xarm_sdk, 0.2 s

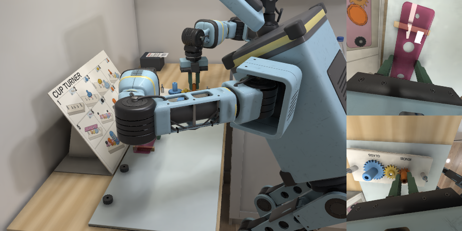R 452 -89 925, 0 1 -100, -79 -61 0, 16. L 437 263 875, 1 0 -100, -93 -37 -1, 55. Base. Camera -178 1049 1452, 49 -75 -45, -85 -53 -5
right.set_servo_cartesian([451.8, -88.8, 924.5, -179.9, 0.4, -52.6])
right.set_gripper_position(127)
left.set_servo_cartesian([437.2, 263.1, 875.1, -179.5, -0.3, -68.0])
left.set_gripper_position(424)
base.move(0.0, 0.0, 0.0)

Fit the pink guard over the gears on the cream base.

right.set_servo_cartesian([451.8, -88.9, 922.4, -179.9, 0.3, -52.7])
right.set_gripper_position(64)
left.set_servo_cartesian([437.2, 263.2, 874.4, -179.4, -0.3, -68.0])
left.set_gripper_position(341)
base.move(0.0, -0.1, 0.0)
